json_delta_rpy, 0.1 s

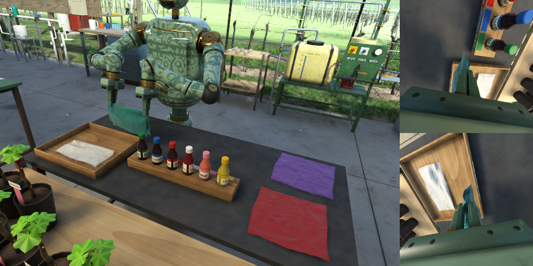R 463 -60 193, 22 3 -98, -97 -12 -22, 10. L 437 143 193, 21 3 -98, 97 12 21, 2. Base. Camera 1174 912 666, -74 -47 -48, -56 83 5

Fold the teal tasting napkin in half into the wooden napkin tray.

{"right": {"position": {"x": 15.1, "y": -13.2, "z": 0.9}, "rotation": {"roll": 0.3, "pitch": -1.4, "yaw": 0.2}, "grip": 0.06}, "left": {"position": {"x": 14.4, "y": -12.9, "z": 1.1}, "rotation": {"roll": 0.2, "pitch": -1.6, "yaw": 0.2}, "grip": 0.00}}
